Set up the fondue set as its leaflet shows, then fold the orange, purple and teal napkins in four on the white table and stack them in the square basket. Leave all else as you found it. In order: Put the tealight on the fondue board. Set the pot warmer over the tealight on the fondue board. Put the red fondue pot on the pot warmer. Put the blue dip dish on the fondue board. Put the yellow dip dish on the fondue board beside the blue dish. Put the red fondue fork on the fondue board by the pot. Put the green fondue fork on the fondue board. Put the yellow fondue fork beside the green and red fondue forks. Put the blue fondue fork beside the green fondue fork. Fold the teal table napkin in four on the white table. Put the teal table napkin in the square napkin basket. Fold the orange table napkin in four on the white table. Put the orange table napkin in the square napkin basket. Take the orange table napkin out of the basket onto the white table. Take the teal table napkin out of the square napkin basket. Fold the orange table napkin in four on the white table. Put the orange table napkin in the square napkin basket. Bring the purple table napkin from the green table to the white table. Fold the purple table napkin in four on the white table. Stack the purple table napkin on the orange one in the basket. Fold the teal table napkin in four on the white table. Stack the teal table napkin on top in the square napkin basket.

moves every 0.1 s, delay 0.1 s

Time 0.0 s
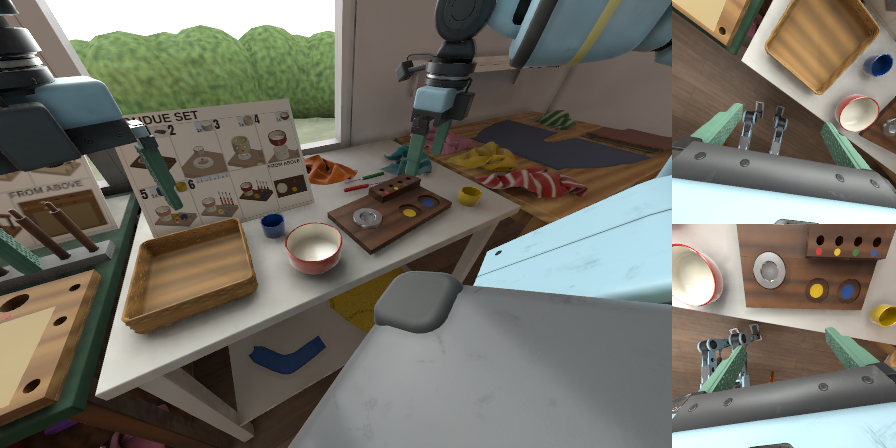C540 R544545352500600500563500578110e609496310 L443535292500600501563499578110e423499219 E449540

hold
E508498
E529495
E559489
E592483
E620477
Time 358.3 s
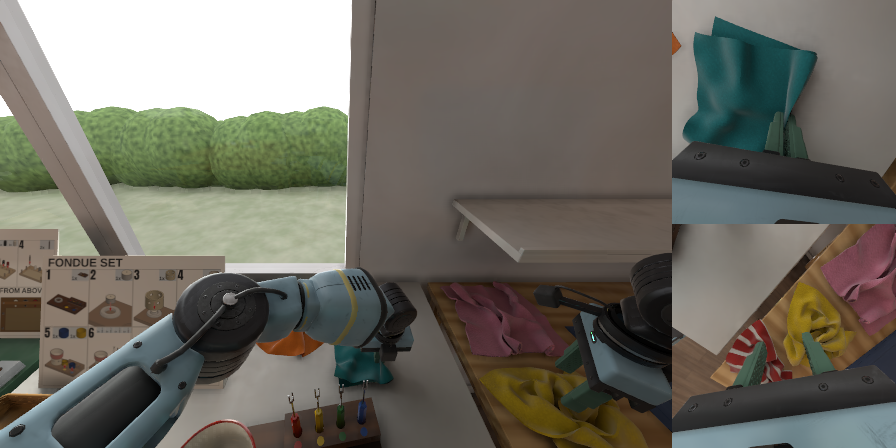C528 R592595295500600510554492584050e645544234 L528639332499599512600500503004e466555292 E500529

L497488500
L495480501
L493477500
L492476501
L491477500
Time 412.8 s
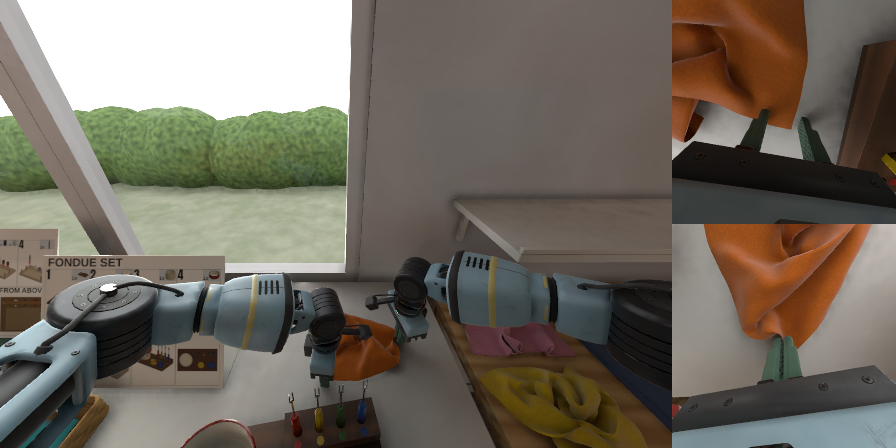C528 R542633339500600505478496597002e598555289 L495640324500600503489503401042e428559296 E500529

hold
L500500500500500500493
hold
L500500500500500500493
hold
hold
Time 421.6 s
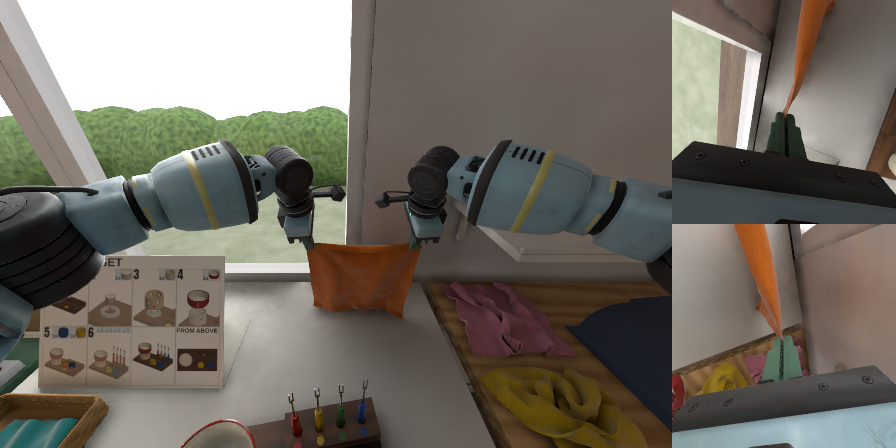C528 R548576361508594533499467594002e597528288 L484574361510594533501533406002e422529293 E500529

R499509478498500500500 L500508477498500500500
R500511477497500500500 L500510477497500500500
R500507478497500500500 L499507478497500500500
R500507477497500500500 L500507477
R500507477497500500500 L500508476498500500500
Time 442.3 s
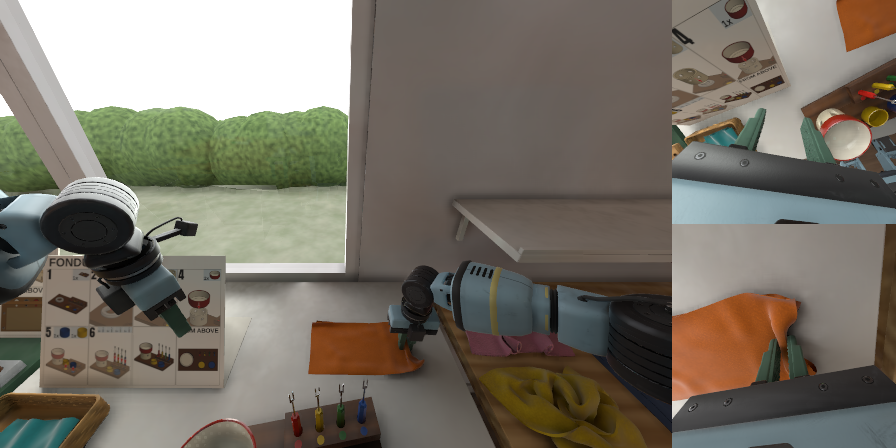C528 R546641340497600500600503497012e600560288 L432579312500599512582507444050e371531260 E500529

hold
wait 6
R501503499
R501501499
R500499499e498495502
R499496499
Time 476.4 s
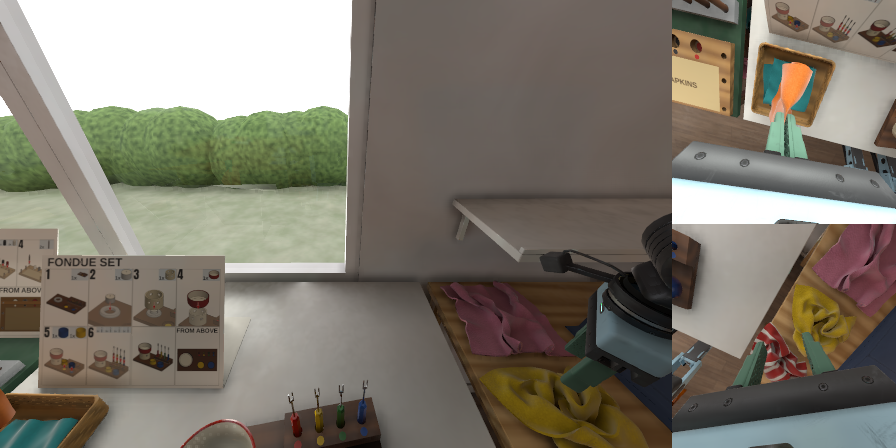C528 R587582294500599510570493571050e644539238 L355579282488599501599512499003e355549209 E500529

L463506495500500504500e501503493
L462507497
L462505500500500503500
L463508502500500503500
L465512503500500503500
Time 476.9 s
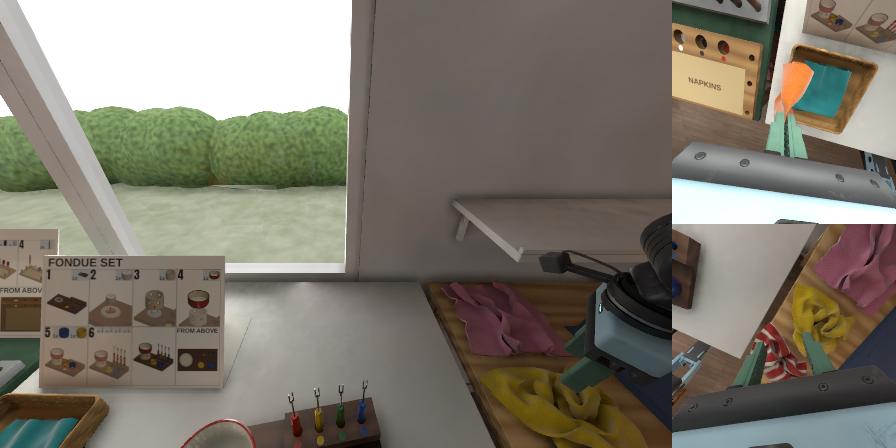C528 R587582294500599510570493571050e644539238 L337583279484599500599516499003e355551207 E500529

L471521501
L480527501
L488525500501500501500
L494517500
L498509500
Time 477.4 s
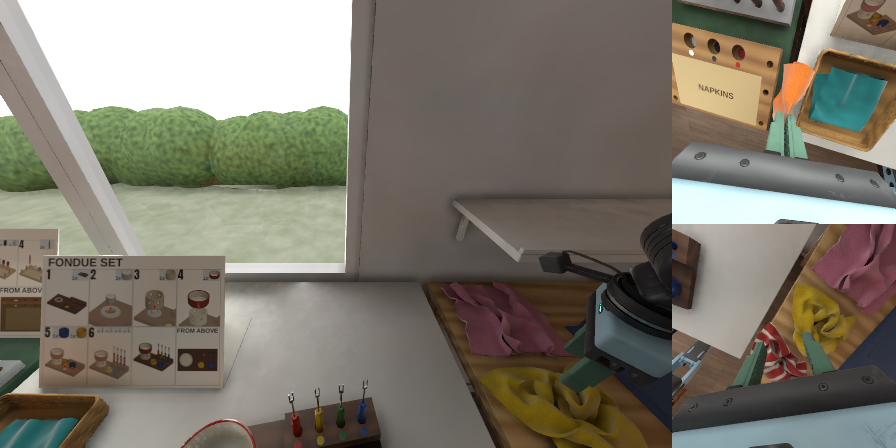C528 R587582294500600510570493571050e644539238 L321593280481598499598519500003e355551207 E500529

hold
L500500500
hold
hold
hold
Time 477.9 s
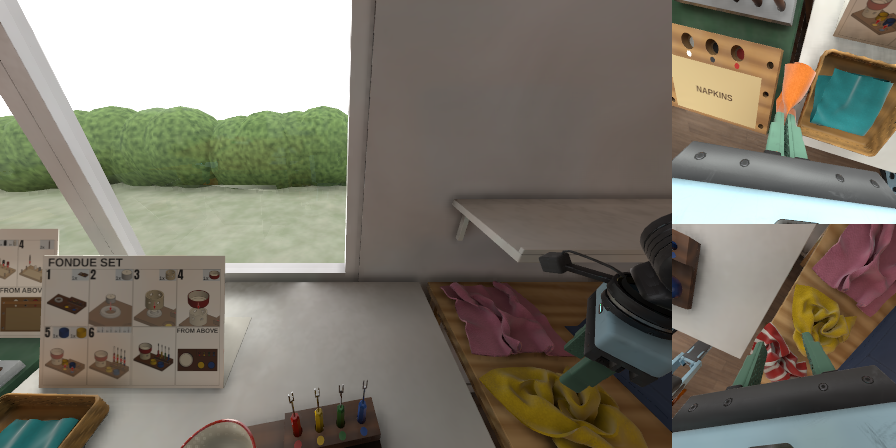C528 R587582294500600510570493571050e644539238 L320596280480598500598520500003e355551207 E500529

hold
hold
L504504500500500501500
L509509500
L514514500500500502500e502506494
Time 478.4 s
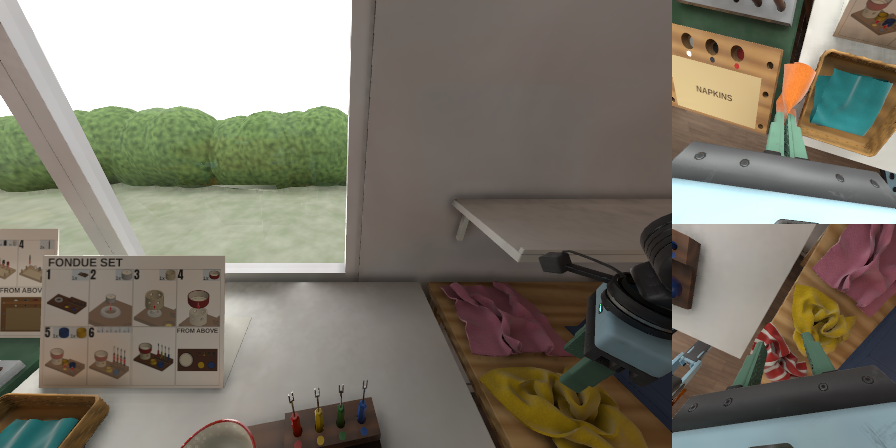C528 R587582294500600510570493571050e644539238 L321597280480598500598520500003e355551207 E500529

L516516500500500502500
L517517500500500502500
L517518499500500502500
L518517499500500502500
L518517500500500502500
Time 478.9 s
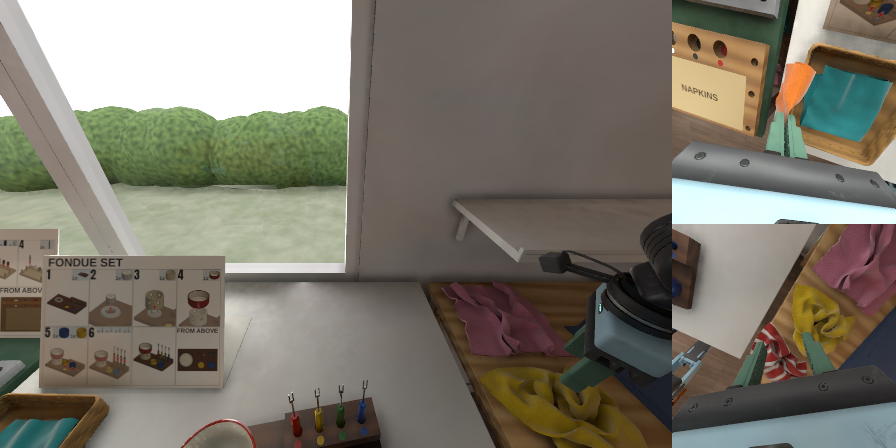C528 R587582294500600510570493571050e644539238 L328604280477597500597523500003e355553204 E500529

L517518500500500502500
L517517500500500502500
L518517499500500502500
L518516500
L519516500500500501500
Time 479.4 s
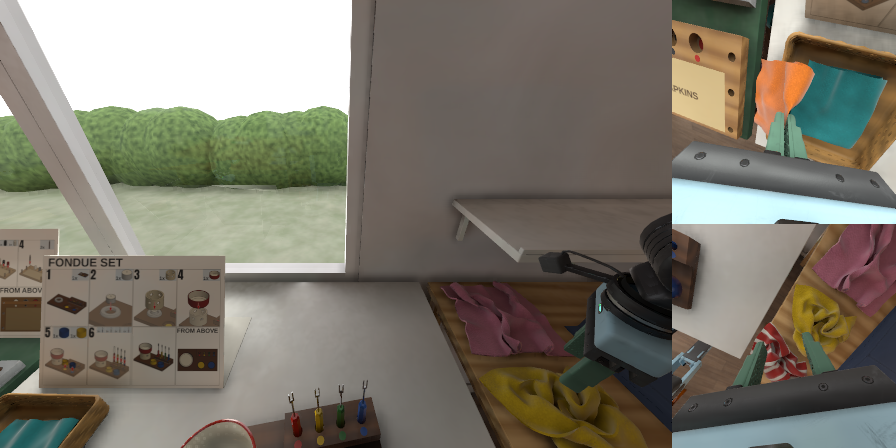C528 R587582294500600510570493571050e644539238 L339615280472596500596528500003e355553203 E500529

L519515500500500501500
L520515499
L521514500e500501504
L521512500e500502505
L522511500e500502508
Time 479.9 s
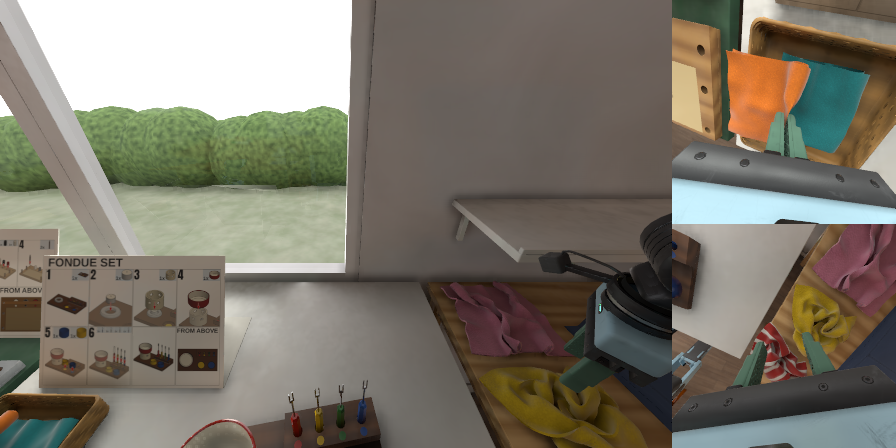C528 R587582294500600510570493571050e644539238 L349623280471596500596529500003e355552206 E500529

L523510500
L522509499
L518507499
L512505500
hold
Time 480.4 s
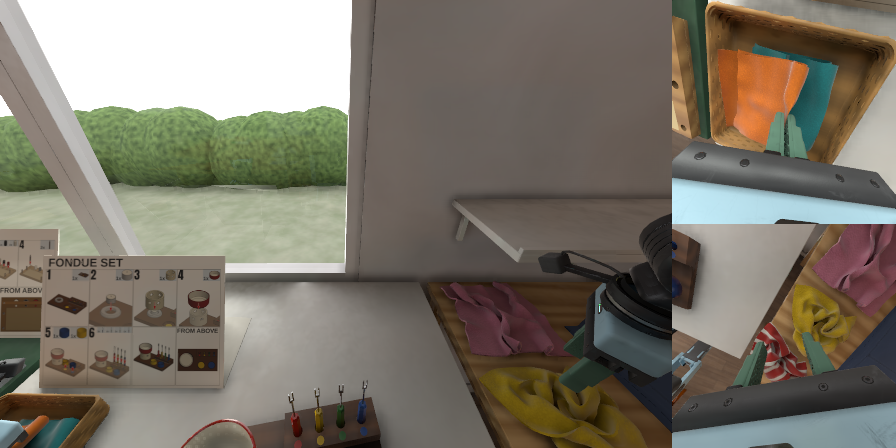C528 R587582294500600510570493571050e644539238 L361628280471596500596529500003e355552210 E500529

hold
hold
hold
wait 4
L503501500
L507502500500500499500
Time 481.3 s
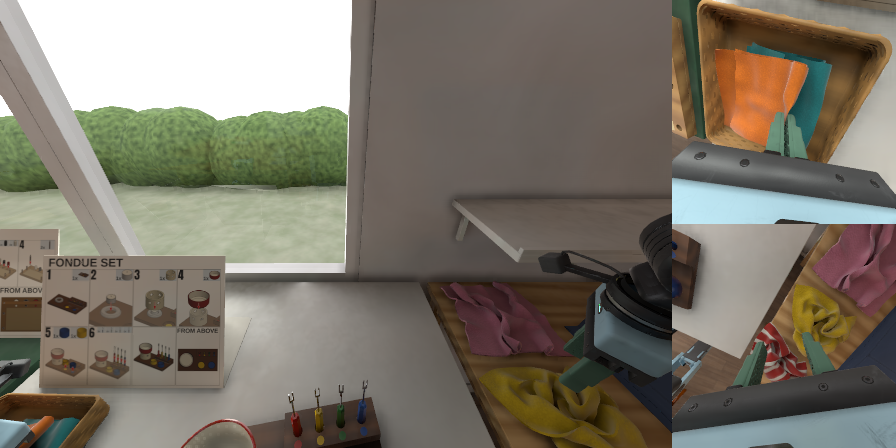C528 R587582294500600510570493571050e644539238 L362629280471596500596529500003e355552211 E500529

L510504500500500498500
L511505499500500497500
L511506500500500496500
L510506500500500495500
L508505500500500495500
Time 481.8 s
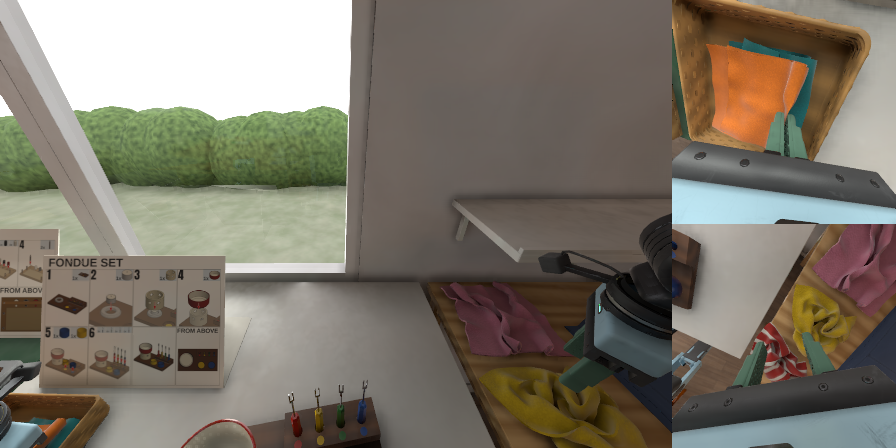C528 R587582294500600510570493571050e644539238 L367631280476597500597524500003e355552212 E500529

L506503500
L503502500500500498500
hold
L500500500500500500500
hold
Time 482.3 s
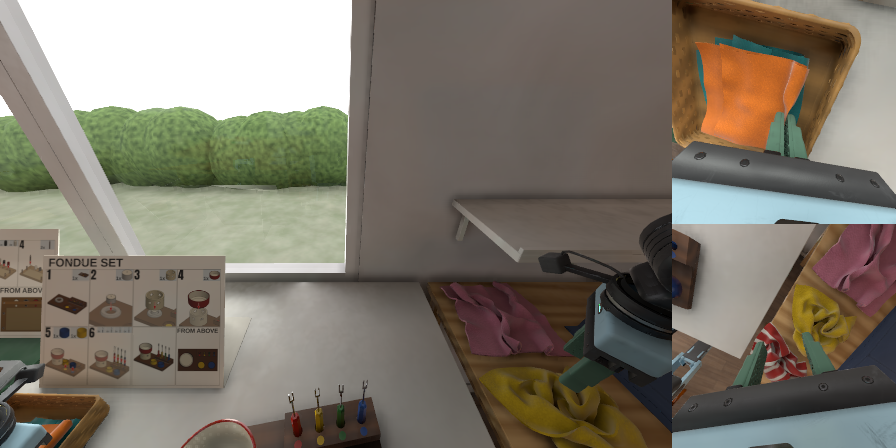C528 R587582294500600510570493571050e644539238 L369633280481598500598519500003e355552212 E500529

L500500500
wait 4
L499499500500500499510
L497497500500500499525
L495492500500500499500
L495487500500500499509
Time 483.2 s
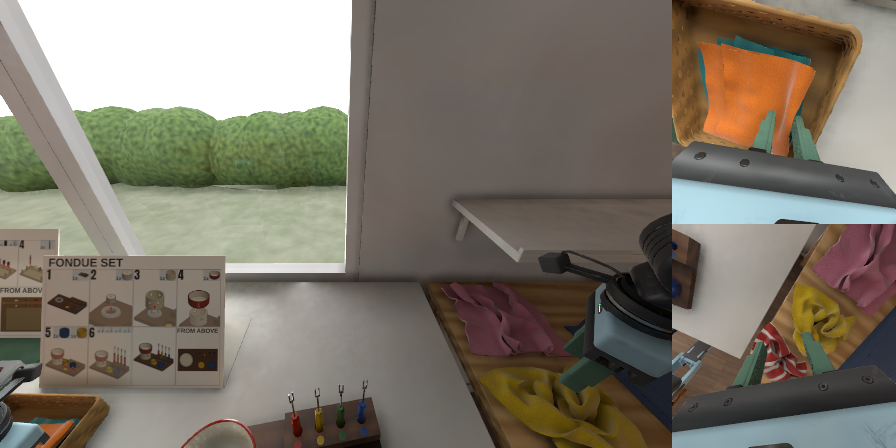C528 R587582294500600510570493571050e644539238 L369632280481598500598519500028e355552212 E500529

L495482500
L496480500500500500504
L496479501500500499500
L495479501500500498504
L494479503500500497500
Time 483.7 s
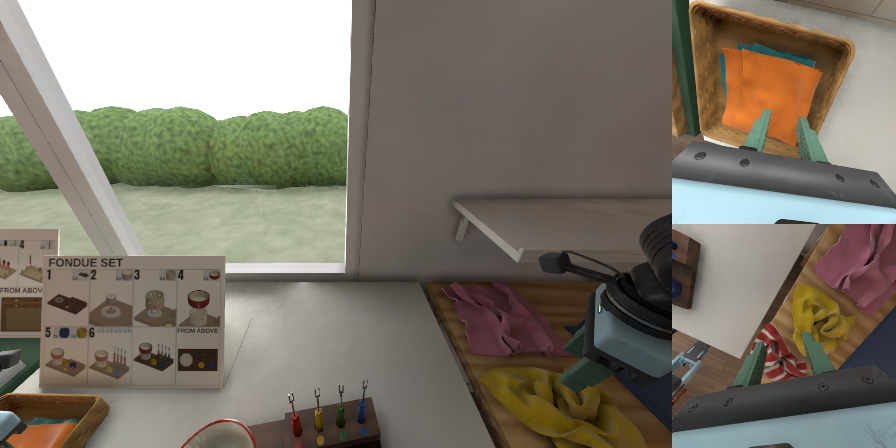C528 R587582294500600510570493571050e644539238 L366621280483599500599517500041e355552208 E500529

L493480505500500496504
L493482507500500495500
L492483507499500495504
L491483509500500496500e500501504
L491484509500500496500e500502506
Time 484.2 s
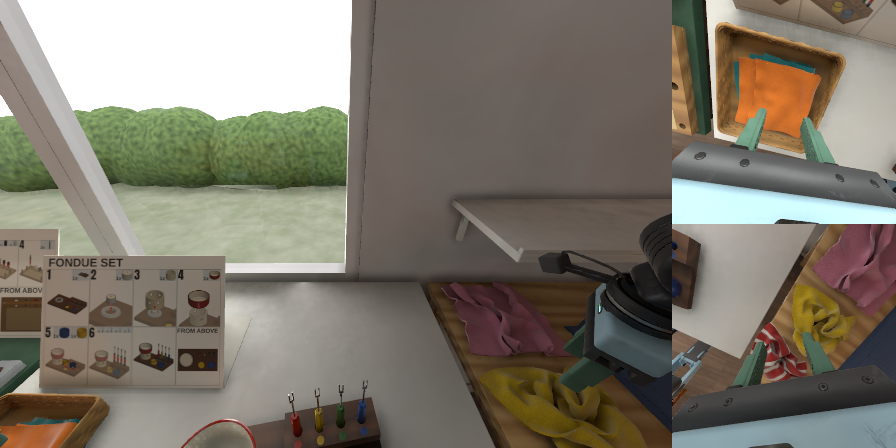C528 R587582294500600510570493571050e644539238 L362611283491600500600509500049e355552207 E500529

L493488508
L495492506500500498500
hold
L499499500
hold
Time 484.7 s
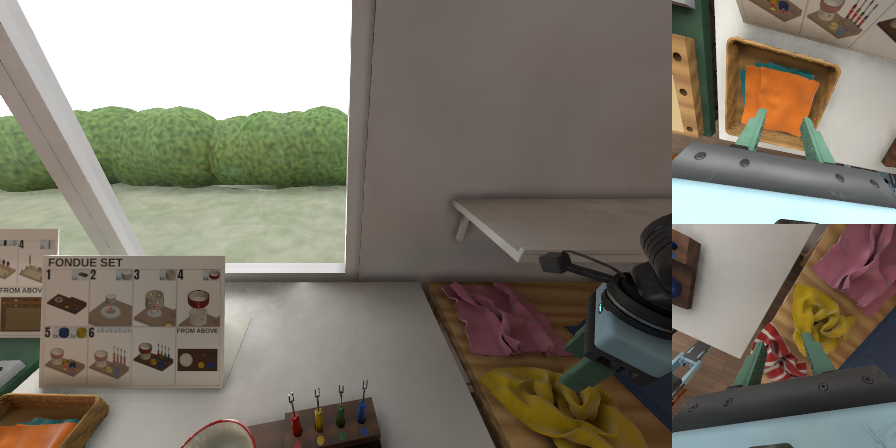C528 R587582294500600510570493571050e644539238 L359606286495600500600505500049e355552209 E500529

hold
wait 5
L503505499
L506511497500500498500
L509516494500500497500
L512519492500500496497
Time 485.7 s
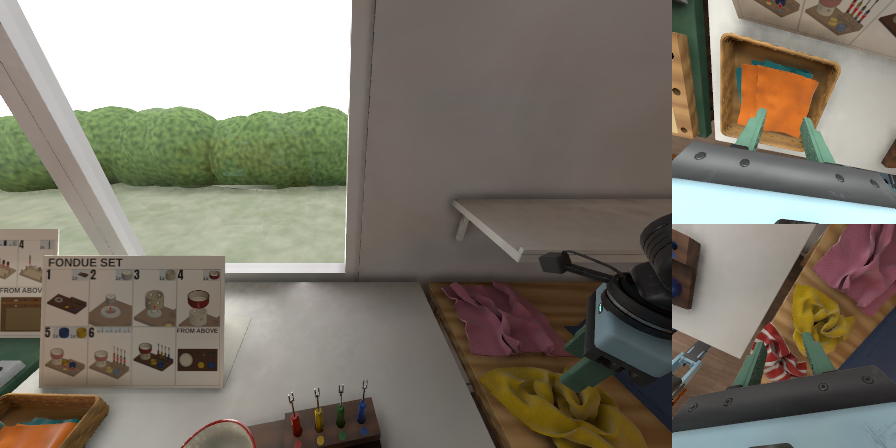C528 R587582294500600510570493571050e644539238 L361609285497600500600503500049e355552208 E500529

L513520492500500496500
L512520493500500496500
L512520493500500496500
L512519493500500497500
L509515494500500497500
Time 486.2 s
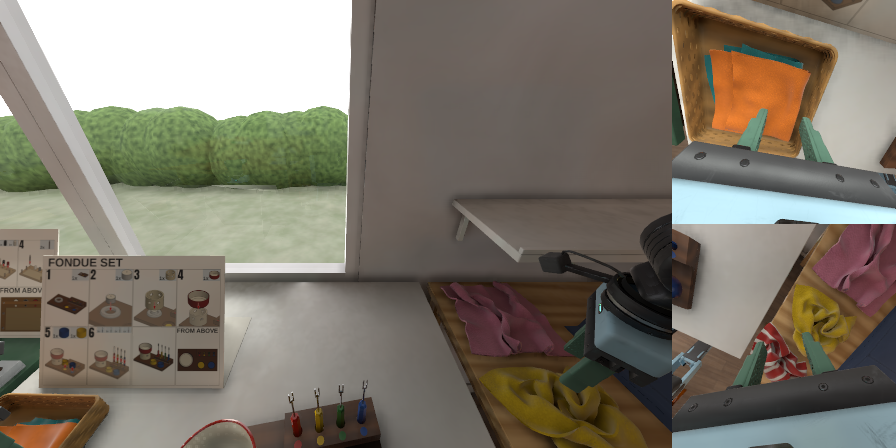C528 R587582294500600510570493571050e644539238 L368620281504600500600496500046e355553206 E500529

L506509496
L503505498
hold
hold
hold
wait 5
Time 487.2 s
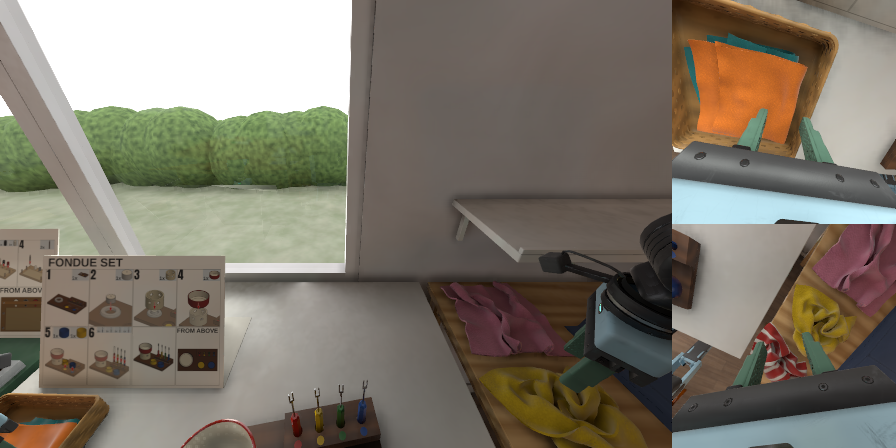C528 R587582294500600510570493571050e644539238 L370624280506600500600494500046e355553205 E500529

L500503500
L500507500500500499500
L500511500
L500513500500500499500
L500514500500500498500
L500514499
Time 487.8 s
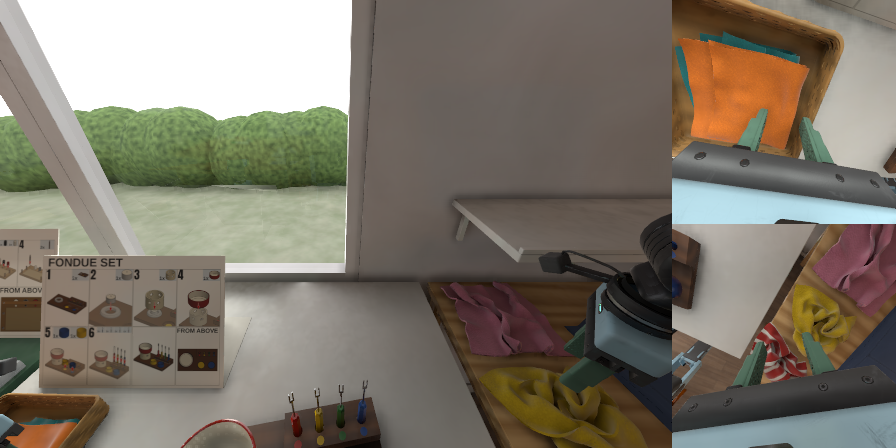C528 R587582294500600510570493571050e644539238 L370628280507600500600493500046e355552206 E500529

L500510499
L500507500
hold
hold
hold
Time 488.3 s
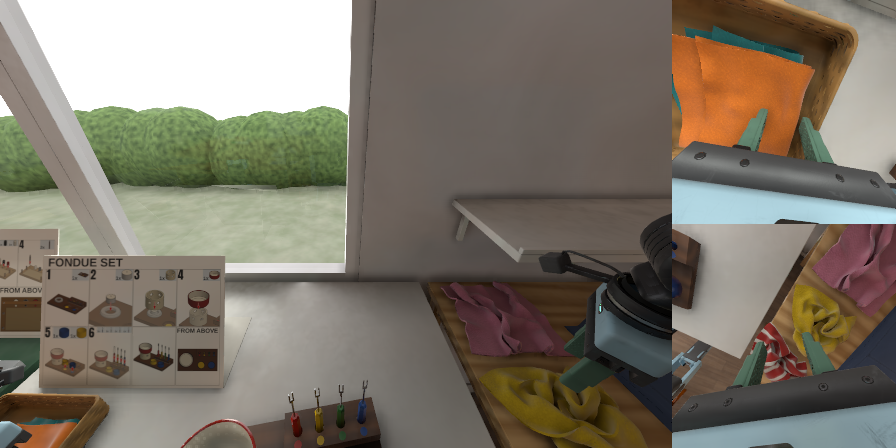C528 R587582294500600510570493571050e644539238 L370633279508600500600492500046e355552208 E500529

L500502500
L500503500500500499500
hold
L500501500
hold
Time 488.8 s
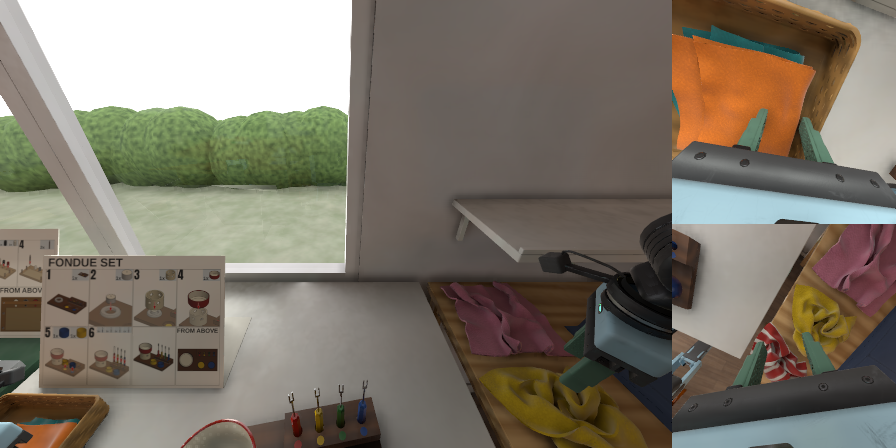C528 R587582294500600510570493571050e644539238 L370634280509600500600491500046e355552208 E500529

hold
hold
L500501500
L500503500
hold
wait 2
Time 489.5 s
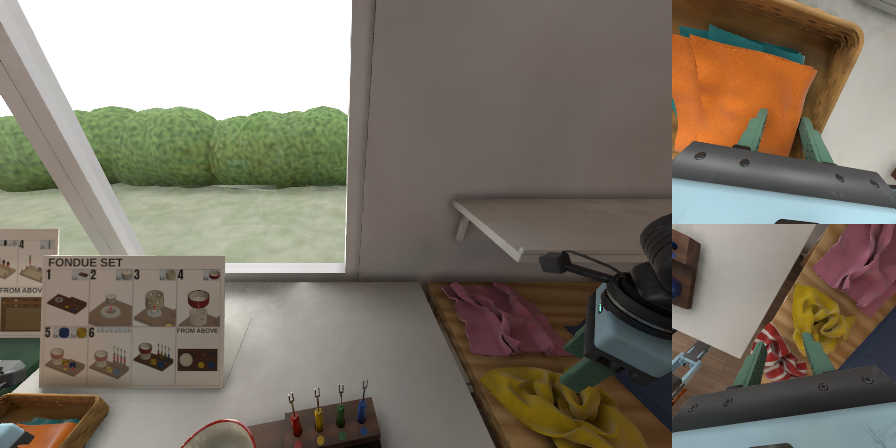C528 R587582294500600510570493571050e644539238 L370635280509600500600491500046e355552208 E500529

L500502500
L500503500
hold
L500501500500500500497
L500501500500500500508
hold
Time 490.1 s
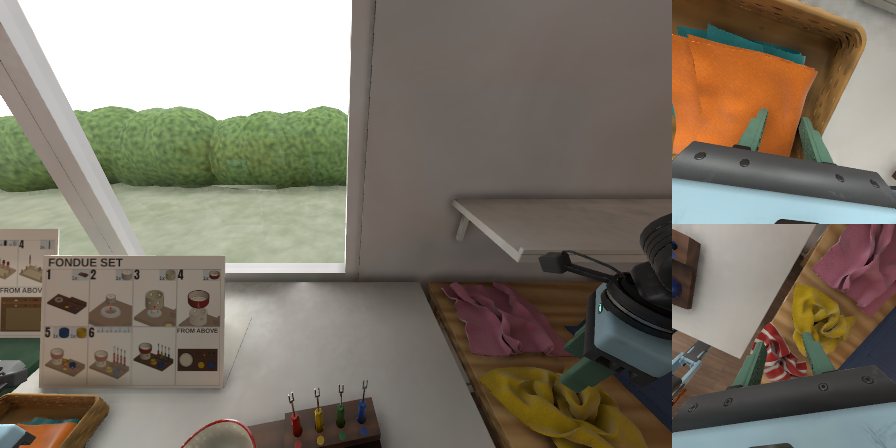C528 R587582294500600510570493571050e644539238 L370635280509600500600491500043e355552209 E500529

hold
hold
hold
L500501500
L500503500
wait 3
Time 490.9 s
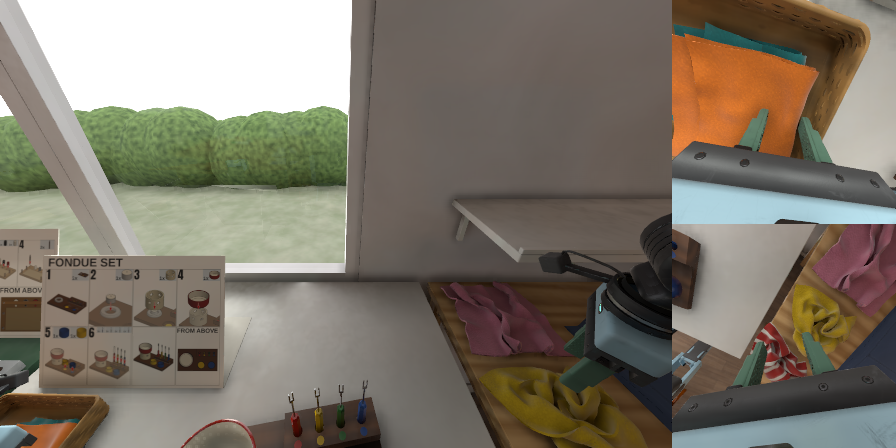C528 R587582294500600510570493571050e644539238 L370636280509600500600491500044e355552209 E500529

L500502500
L500503500
hold
L500501500
hold
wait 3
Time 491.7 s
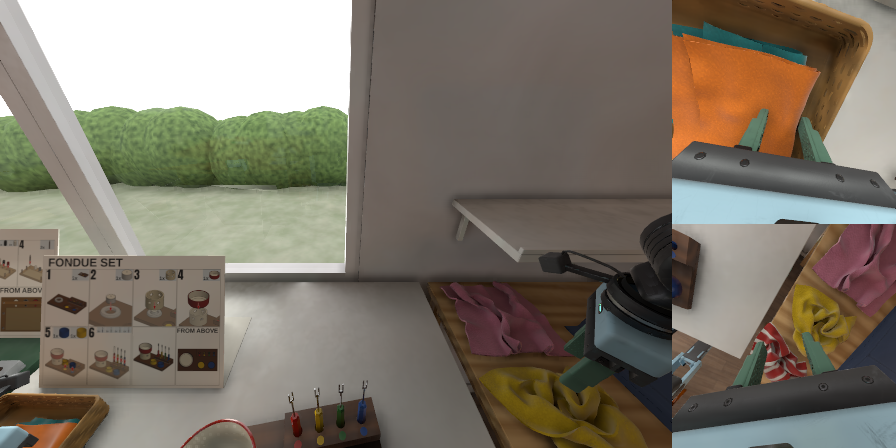C528 R587582294500600510570493571050e644539238 L370637280509600500600491500044e355552210 E500529

hold
L498501500500500500496
L497501500500500500490
L496501500
L495501500500500500495
L495501500
L495501500500500500493
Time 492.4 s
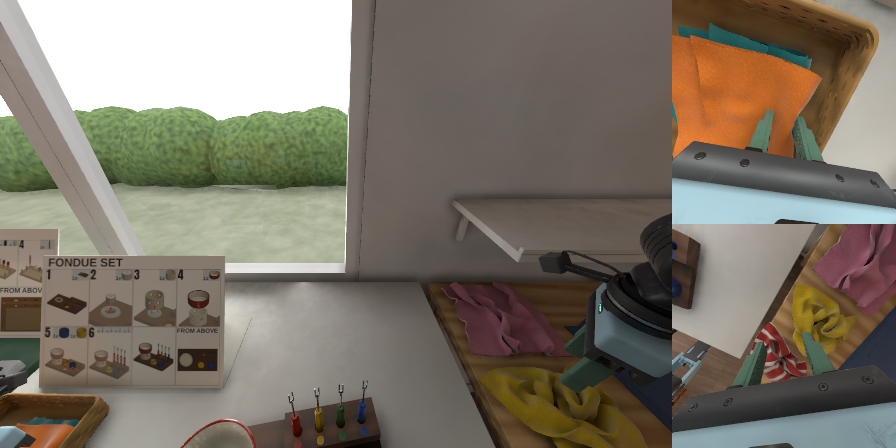C528 R587582294500600510570493571050e644539238 L368637280509600500600491500029e355552209 E500529

L494501500
L495501500
hold
hold
L499500500
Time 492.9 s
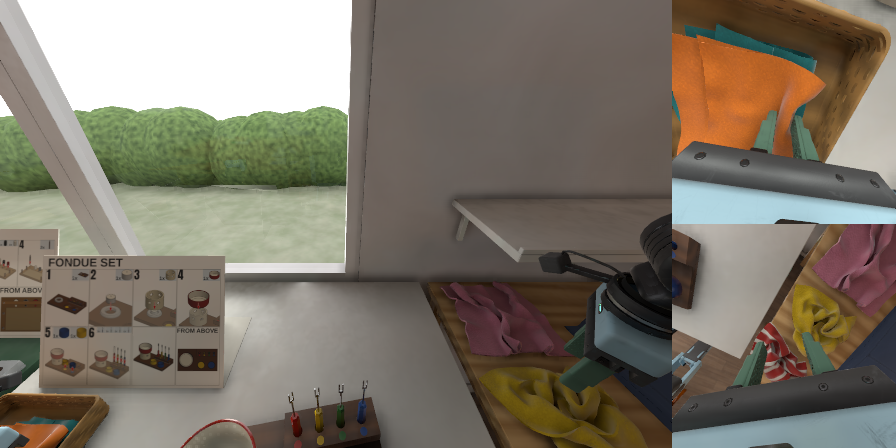C528 R587582294500600510570493571050e644539238 L366637280509600500600491499022e355552209 E500529

hold
hold
L500501500
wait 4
L498501500500500500496
L496501500500500500490
